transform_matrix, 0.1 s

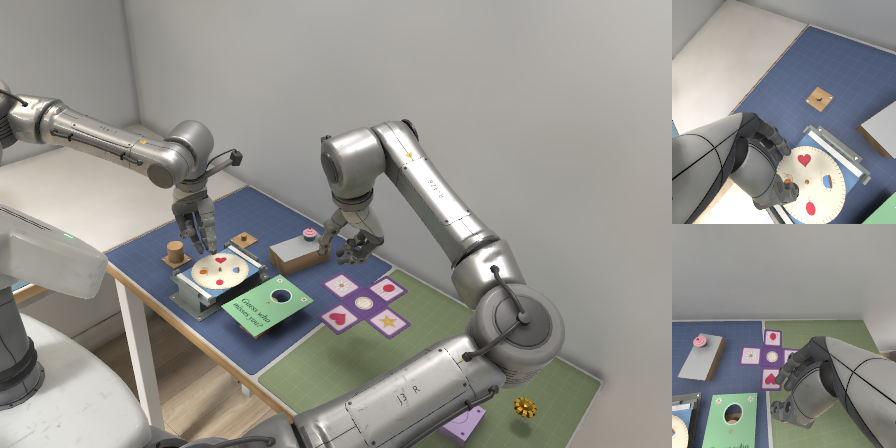R 581 -85 1013, -18 45 -87, 68 -58 -44, 23, tips 15 30 134, 26 69 136, 6 69 135, -11 44 71. L 554 198 912, -18 -47 -86, -34 -79 50, 40, tips 14 -23 134, 25 -79 136, 7 -79 135, -11 -44 71. Base. Camera -104 -460 1614, 72 40 -57, 52 -85 7
right matrix: 0.707 0.684 -0.177 0.581 0.676 -0.581 0.453 -0.085 0.207 -0.440 -0.874 1.013; gripper: 0.023; thumb: 0.015 0.030 0.134; index: 0.026 0.069 0.136; middle: 0.006 0.069 0.135; ring: -0.011 0.044 0.071
left matrix: 0.922 -0.340 -0.184 0.554 -0.386 -0.794 -0.470 0.198 0.014 0.504 -0.864 0.912; gripper: 0.040; thumb: 0.014 -0.023 0.134; index: 0.025 -0.079 0.136; middle: 0.007 -0.079 0.135; ring: -0.011 -0.044 0.071
base: 0.000 0.000 0.000

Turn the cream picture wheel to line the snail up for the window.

right matrix: 0.801 0.575 -0.166 0.566 0.564 -0.633 0.530 -0.079 0.200 -0.519 -0.831 0.999; gripper: 0.012; thumb: 0.015 0.038 0.132; index: 0.025 0.063 0.134; middle: 0.006 0.063 0.133; ring: -0.011 0.044 0.070
left matrix: 0.893 -0.418 -0.168 0.552 -0.451 -0.827 -0.337 0.184 0.002 0.377 -0.926 0.908; thumb: 0.014 -0.022 0.134; ring: -0.011 -0.043 0.071
